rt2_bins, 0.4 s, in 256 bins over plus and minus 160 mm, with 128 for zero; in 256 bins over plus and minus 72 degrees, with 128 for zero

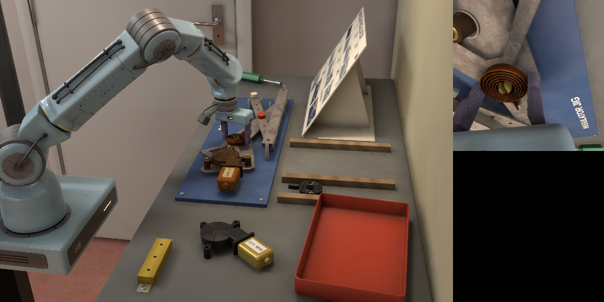R 456 407 37, 0 0 -100, -96 29 0, 61. Base. Camera 768 -1007 727, -19 87 -46, 98 20 -4

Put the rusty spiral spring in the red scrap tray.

0 128 128 137 128 128 128 70 128 128 128
